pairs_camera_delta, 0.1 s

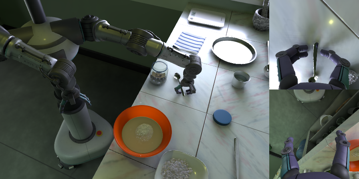R -208 61 725, 0 64 76, 93 -28 24, 83, tips 0 -50 96, 8 49 97, -8 49 97. L 219 17 922, -4 65 76, -99 6 -10, 22, tips 0 17 84, 8 -16 85, -8 -16 85. Camera 717, 0 -64 -77

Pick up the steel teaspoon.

R: position x=+0 y=+0 z=+0 | L: position x=+1 y=+5 z=+1 rotation rx=-0.1 ry=+0.0 rz=-0.1 grip=-1 thumb thumb_x=+0 thumb_y=+0 thumb_z=+0 index index_x=+0 index_y=+1 index_z=-1 middle middle_x=+0 middle_y=+1 middle_z=-1
